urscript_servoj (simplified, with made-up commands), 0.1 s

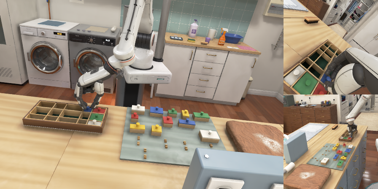R joints 26 19 124 -77 49 110, 450 -336 65, 0 -5 -100, -12 -99 5, 16, tips 21 48 176, 34 86 178, 8 85 178, -14 57 86, -31 56 78. Torso joints 589. Base. Camera 1259 -342 579, -84 26 -48, 23 96 12
servoj([0.4526, 0.3232, 2.1726, -1.3489, 0.8599, 1.9233])
rq_move(225)
set_thumb([0.021, 0.048, 0.176])
set_index([0.034, 0.086, 0.178])
set_middle([0.008, 0.085, 0.178])
set_ring([-0.014, 0.057, 0.086])
set_little([-0.031, 0.056, 0.078])
set_torso([0.589])
set_base([0.000, 0.000, 0.0000])

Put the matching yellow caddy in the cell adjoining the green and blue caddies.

servoj([0.4169, 0.2662, 2.1844, -1.3032, 0.9072, 1.8657])
rq_move(223)
set_thumb([0.022, 0.047, 0.176])
set_ring([-0.014, 0.057, 0.089])
set_little([-0.030, 0.056, 0.080])
set_base([0.000, 0.000, -0.0001])
